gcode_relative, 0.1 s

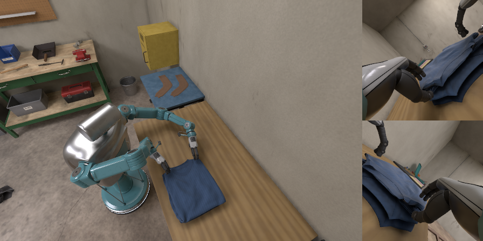R 489 -36 882, 44 -37 -82, 63 -53 57, 44, tips 15 18 124, 21 76 125, 4 77 125. L 656 100 882, 24 -52 -82, -35 74 -57, 44, tips 15 -18 124, 21 -77 125, 4 -77 125. Base. Camera 704 -497 1924, -15 65 -75, 98 20 -2

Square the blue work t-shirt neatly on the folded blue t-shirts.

T1 G91 G1 X2.3 Y-2.3 Z-0.1 A0.0 B0.0 C0.0 S43.7
T2 G91 G1 X1.0 Y-2.7 Z-0.1 A0.0 B0.0 C0.0 S44.1
